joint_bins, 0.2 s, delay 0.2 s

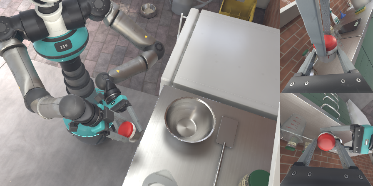R joints 68 -4 -26 73 -129 103 154, 514 94 1075, 19 54 -82, -96 29 -3, 61. L joints 51 41 -68 125 -17 -83 -137, 527 117 1041, 99 9 -14, -1 -83 -56, 61. Torso joints 232. Camera 835 19 1869, -47 20 -86, 39 92 0

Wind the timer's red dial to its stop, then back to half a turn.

128 128 127 128 129 127 124 228 128 128 128 128 128 128 128 163 128
